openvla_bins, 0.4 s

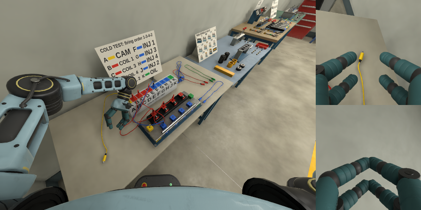R 158 -268 99, -62 -76 -19, 71 -44 -55, 0, tips 19 -3 129, 19 6 130, -19 5 130, -19 -5 130. L -209 100 513, -27 96 -5, -72 -23 -65, 30, tips 19 23 131, 19 -23 131, -19 -23 131, -19 24 131. Base. Head -2 52. Camera 1459, 0 -61 -79

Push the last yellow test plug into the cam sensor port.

128 128 128 128 128 128 0 128 128 128 128 128 128 128 128 128 128 128 128 104 165 121 100 174 105 68 128 128 128 128 128 128 128 128 128 128 128 128 128 128 128 128 128
